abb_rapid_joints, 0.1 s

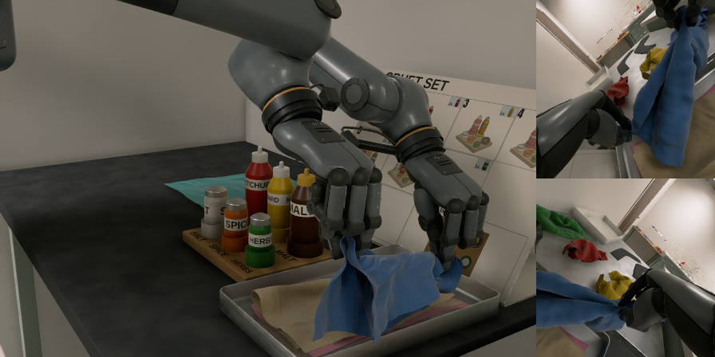R joints 85 27 -88 69 -131 85 -79, 645 -40 145, 7 -15 -99, 80 -58 14, 0, tips 16 42 122, 24 54 123, 6 45 63, -14 43 56. L joints 71 39 -89 59 107 -22 -21, 745 133 74, 11 -7 -99, -73 67 -13, 0, tips 13 -41 124, 24 -50 125, 6 -45 64, -14 -43 56. Torso joints 708. Base. Camera 749 -626 390, -29 91 -28, 95 31 1
T_ROB_R: MoveAbsJ [85.2,26.7,-88.0,68.7,-130.8,85.2,-79.3], vmax, fine, tool0;
T_ROB_R: g_MoveTo 0.0;
T_ROB_R: Set_thumb [15.8,41.5,121.6];
T_ROB_R: Set_index [24.1,53.5,123.0];
T_ROB_R: Set_middle [5.6,45.0,63.4];
T_ROB_R: Set_ring [-13.6,43.0,56.1];
T_ROB_L: MoveAbsJ [71.5,39.5,-89.0,59.2,107.3,-22.4,-20.9], vmax, fine, tool0;
T_ROB_L: g_MoveTo 0.0;
T_ROB_L: Set_thumb [12.7,-41.1,123.6];
T_ROB_L: Set_index [23.7,-49.8,124.7];
T_ROB_L: Set_middle [5.6,-44.9,63.6];
T_ROB_L: Set_ring [-13.6,-42.8,56.0];
Set_torso [708.1];
Set_base [0.0,0.0,0.0];

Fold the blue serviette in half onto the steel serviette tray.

T_ROB_R: MoveAbsJ [85.0,26.5,-88.7,66.9,-131.7,84.0,-80.1], vmax, fine, tool0;
T_ROB_R: Set_thumb [19.3,56.2,115.6];
T_ROB_R: Set_index [23.1,39.5,116.7];
T_ROB_R: Set_middle [5.6,45.0,63.3];
T_ROB_R: Set_ring [-13.4,42.8,56.2];
T_ROB_L: MoveAbsJ [70.4,35.9,-85.4,53.9,108.4,-23.9,-24.7], vmax, fine, tool0;
T_ROB_L: g_MoveTo 0.3;
T_ROB_L: Set_thumb [18.9,-58.9,117.3];
T_ROB_L: Set_index [22.8,-33.4,117.1];
T_ROB_L: Set_middle [5.6,-44.9,63.5];
T_ROB_L: Set_ring [-13.3,-42.1,56.7];
